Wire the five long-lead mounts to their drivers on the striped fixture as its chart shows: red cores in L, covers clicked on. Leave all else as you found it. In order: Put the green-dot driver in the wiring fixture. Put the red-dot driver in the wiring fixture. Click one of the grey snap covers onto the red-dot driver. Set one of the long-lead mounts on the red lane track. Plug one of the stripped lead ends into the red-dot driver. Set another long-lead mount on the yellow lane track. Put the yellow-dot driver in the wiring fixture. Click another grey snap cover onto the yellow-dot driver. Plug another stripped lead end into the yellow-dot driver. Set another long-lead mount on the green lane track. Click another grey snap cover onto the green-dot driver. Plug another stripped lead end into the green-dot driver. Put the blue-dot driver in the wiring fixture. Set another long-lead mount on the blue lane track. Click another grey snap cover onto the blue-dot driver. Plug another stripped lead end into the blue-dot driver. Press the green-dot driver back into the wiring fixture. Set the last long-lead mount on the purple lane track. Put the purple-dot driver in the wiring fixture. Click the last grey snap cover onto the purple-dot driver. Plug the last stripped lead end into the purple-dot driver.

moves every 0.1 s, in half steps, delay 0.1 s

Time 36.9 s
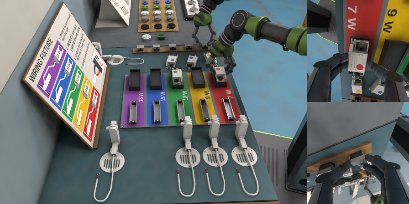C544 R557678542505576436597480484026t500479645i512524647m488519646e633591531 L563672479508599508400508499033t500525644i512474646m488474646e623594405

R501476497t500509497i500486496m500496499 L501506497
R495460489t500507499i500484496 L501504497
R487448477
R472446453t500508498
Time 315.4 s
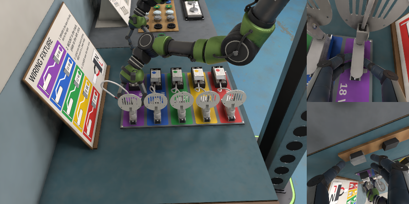C544 R477678541505579438597480483060t500461645i512538647m488538647e562599535 L474676434498582442400496498019t500517645i512481646m488480646e561605422

R503498497
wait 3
Rt500504500i500496500m500496500 Lt500477489i500518494m500518494
Rt500512500i500488500m500488500 L502498499t500492497i500506498m500506498
Rt500512500i500488500m500488500 Lt500501500i500499500m500499500
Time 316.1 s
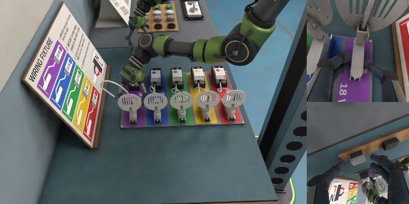C544 R477678541505579438597480483057t500463646i512536647m488536647e563599535 L474676434498582442400496498020t500517645i512481646m488480646e561605422

Rt500512500i500488500m500488500 L502498499t500502500i500498500m500498500
Rt500512500i500488500m500488500 L502492504t500503500i500497500m500497500
Ri500492500 L501484508t500503500i500496500m500496500
Rt500506497i500495498m500496498 L500466520497502499500t500509500i500493500m500493500
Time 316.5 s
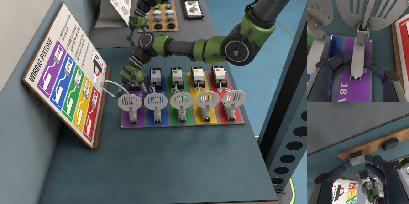C544 R477678541505579438597480483028t500478646i512524647m488522647e563599535 L474676435498582442400496498026t500521645i512478646m488478646e561605422

R501494497t500514493i500487495m500491496 L495450527491506495500t500508500i500495500m500495500
R501484497t500523488i500479491m500485493 L479438522477514488500t500506500
R500470496i500478491 L468432508462522480500
R502454484t500521491i500473490m500488496 L460430490447528471500
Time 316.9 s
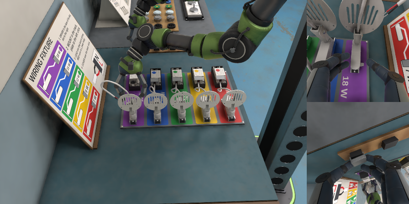C544 R477677541505579438597480483018t500483643i512526647m488510642e563599535 L472668438498577436400500503039t500529645i512473646m488472646e560604424

R500444465t500518493i500470489m500494498 L458430475437534463500
R497442435i500468488 L460430465432536456500
R497444407t500518493i500467488m500498500 L462428460433536454500
R497448387499498498500 L463430462436532452500
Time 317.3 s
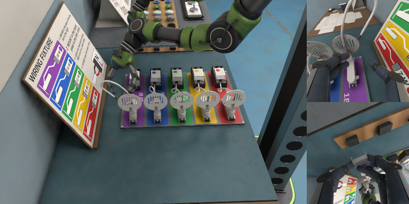C544 R476668534505579439597481483013t500485642i512527647m488503640e567601531 L465656434497550413405525517040t500529645i512473646m488472646e552599430

R497448378 L466436465444528455500
R498450376t500520491i500466487m500498499 L473452475457520464500
R499450377500500500500t500521490i500465486m500497499 L484470483474512477500
R502452383t500522489i500464485m500496498 L492484493488506488500
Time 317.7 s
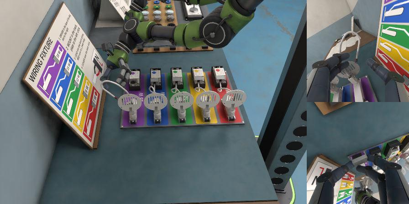C544 R475660514506579439596480483013t500485643i512527647m488502640e572604524 L459645429492522403417553519040t500529645i512473646m488472646e546596433

R505454395499500503500t500522490
R504464421m500498499
R504478450
R502488475
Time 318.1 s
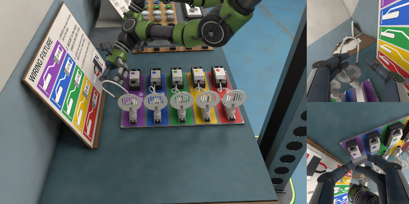C544 R476653498505579439597481483011t500485643i512527647m488500639e576606518 L458644428491519402419556518040t500529645i512473646m488472646e545596433

R501494488 L502498499
hold
hold
Rt500521490i500463484m500500501
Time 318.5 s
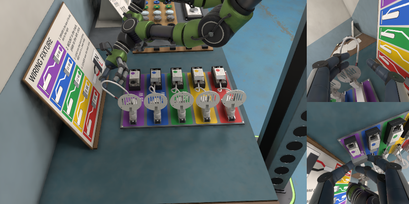C544 R476652496505579438597481483011t500485643i512527647m488500639e576606518 L458644428491520402419556518040t500529645i512473646m488472646e545596433

hold
hold
L501500493t500496501i500504501m500504501
L502502484
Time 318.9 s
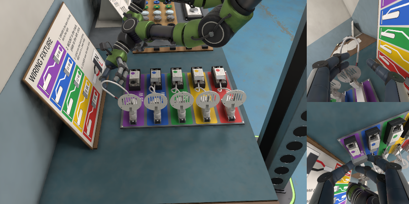C544 R476652496505579438597481483011t500485643i512527647m488500639e576606518 L458644428491520402419556518039t500529645i512473646m488472646e545596433

L500506467t500495500
L501508453t500494500i500505500m500505500
L501508453t500494500i500506500m500506500
L501504464t500494500i500506500m500506500
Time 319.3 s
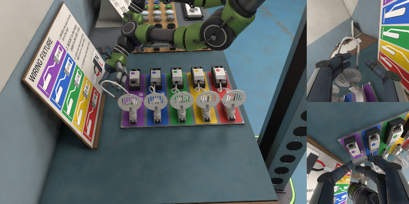C544 R476652496505579438597481483011t500485643i512527647m488500639e576606518 L458645423492520402419556518028t500523646i512478647m488477647e547597431

L502502479t500494500i500506500m500506500
L500500491t500494500i500506500m500506500
Rt500520491i500462484 Lt500494500i500506500m500506500
Lt500494500i500506500m500506500
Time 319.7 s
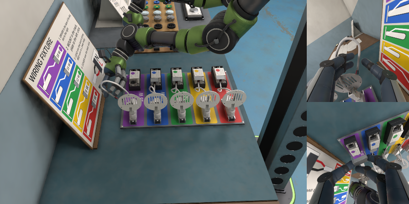C544 R476652496505579438597481483011t500485643i512527647m488500639e576606518 L458646420492520402419556518014t500516646i512485647m488484647e548598428

Lt500494500i500506500m500506500
Lt500494500i500506500m500506500
Lt500494500i500506500m500506500
Lt500499499i500506499m500503499
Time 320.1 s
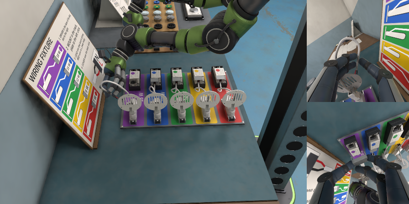C544 R476652496505579438597481483011t500485643i512527647m488499639e576606518 L458646420491520402419556518003t500510646i512490647m488490647e548598428

Lt500496498i500504498m500504498
Lt500491496i500507497m500507497
Lt500488495i500508496m500509497
Lt500488495
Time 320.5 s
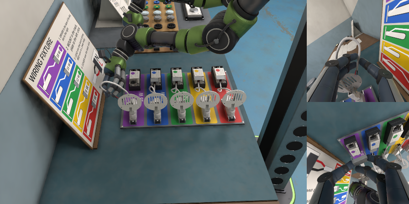C544 R476652496505579438597481483011t500485643i512527647m488499639e576606518 L458646420491520402419556518000t500509646i512492647m488492647e548598428

hold
Li500508497
hold
Rt500520492i500462483
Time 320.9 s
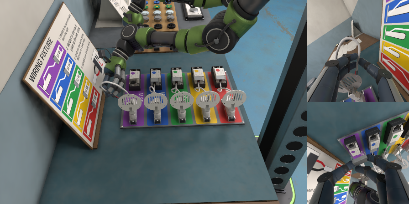C544 R476652496505579438597481483011t500485643i512527647m488499639e576606518 L458646420491520402419556518000t500509646i512492647m488492647e548598428

hold
hold
L502498499t500491496i500507497m500507497
Rt500520491i500464484m500499499 L503498501t500497498i500502498m500501498
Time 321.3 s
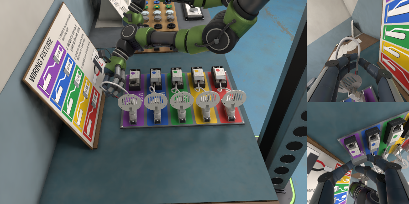C544 R476652496505579438597481483012t500484644i512526647m488500640e576606518 L458646420491520402419556518000t500508646i512492647m488492647e548598428

Lt500504499i500496499m500495499
Lt500507500i500494500m500494500
Lt500507500i500494500m500494500
hold
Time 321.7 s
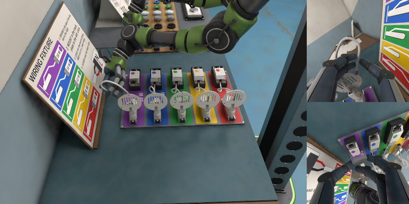C544 R476652496505579438597481483012t500484644i512526647m488499639e576606518 L458646420491520402419556518008t500513645i512488646m488488646e548598428

L502498499t500502500i500498500m500498500
hold
hold
hold
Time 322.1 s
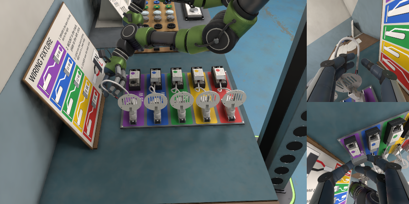C544 R476652496505579438597481483012t500484644i512526647m488499639e576606518 L458646420491520402419556518014t500516645i512485647m488485647e548598429

Lt500498500i500502500m500502500
Ri500463483m500499499 Lt500495500i500505500m500505500
hold
Lt500495500i500505500m500505500
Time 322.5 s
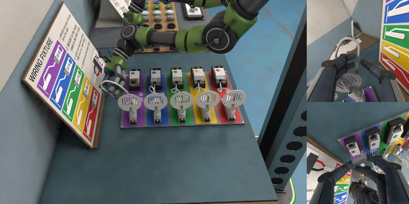C544 R476652496505579438597481483012t500484644i512526647m488499639e576606518 L458646420491520402419556518009t500513645i512488647m488488647e548598429

Lt500495500i500505500m500505500
Lt500495500i500505500m500505500
Lt500501500i500506500m500501500
Lt500496498i500504498m500504498
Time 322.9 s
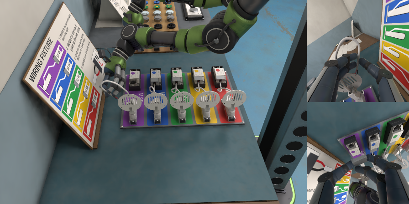C544 R476652496505579438597481483012t500484644i512526647m488499639e576606518 L458646420491520402419556518002t500510646i512491648m488491647e548598429

Lt500491496i500507497m500507497
Lt500488495i500508496m500509496
Lm500508497
hold
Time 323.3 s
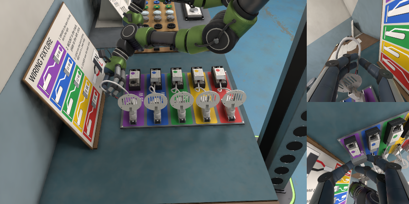C544 R476652496505579438597481483012t500484644i512526647m488499639e576606518 L458646420491520402419556518001t500510646i512492647m488492647e548598429

hold
Rt500519492m500498499
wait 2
R502498495t500518493i500465484m500499500 L500496500t500487495i500510496m500510496
R501496488t500517494i500466485m500501500 L497494499t500480490i500515493m500515493
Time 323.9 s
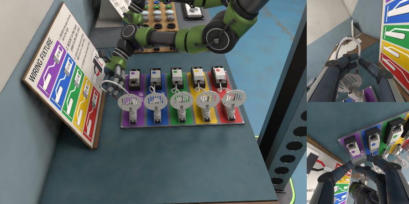C544 R476652496505579438597481483012t500484644i512526647m488499639e576606518 L458646420491520402419556518000t500510646i512492647m488492647e548598429

R503492472t500516494 L495488498t500475486i500519490m500520490
R502488455t500516494m500502500 L489484496i500520490
R503486444i500468487 L488484497501500502500
R504484441t500516494i500469487 L491488500506498504500
